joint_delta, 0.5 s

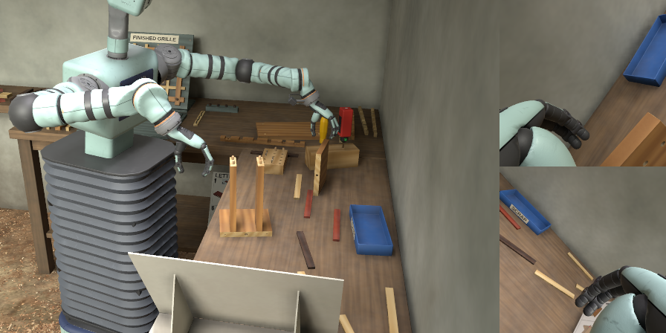R joints 65 95 -44 100 116 -73 31, 523 -391 323, 0 0 -100, 97 26 0, 45, tips 13 10 104, 18 68 106, 4 68 105. L joints 67 58 -47 82 79 -80 63, 646 291 197, 0 0 -100, -100 -6 0, 47, tips 13 -10 105, 17 -69 105, 3 -69 105. Torso joints 240. Base. Camera 1132 -1480 893, -36 84 -41, 92 40 2

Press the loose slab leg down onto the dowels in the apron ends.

R500500500500500500500499i500500500m500500500 L500499498484489499514501t500500500i500500500m500500500 B500500500
